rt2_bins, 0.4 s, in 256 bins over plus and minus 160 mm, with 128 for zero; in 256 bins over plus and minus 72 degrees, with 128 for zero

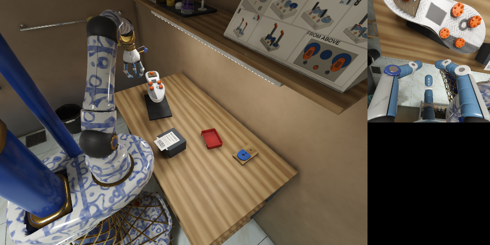R 338 467 270, 1 0 -100, -31 -95 -1, 32, tips 0 -24 146, 21 12 147, -21 12 147. Base. Camera 107 -443 807, 37 59 -72, 86 -51 1

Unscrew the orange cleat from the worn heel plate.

0 128 128 128 128 128 128 197 128 128 128 128 128 128 128 128 128 171 137 130
